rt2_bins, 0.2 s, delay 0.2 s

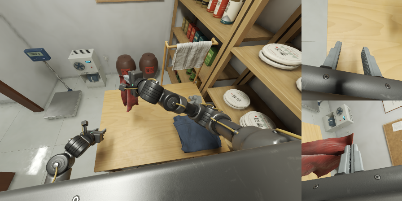R 556 49 1237, 81 50 -31, 39 -4 92, 2. L 421 265 946, 63 -14 -77, -21 -98 0, 41. Base. Head -9 54. Camera 122 -11 1626, 58 -9 -81, -15 -99 0

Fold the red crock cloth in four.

0 126 134 124 149 142 122 255 128 128 128 128 128 128 159 128 128 128 128 128
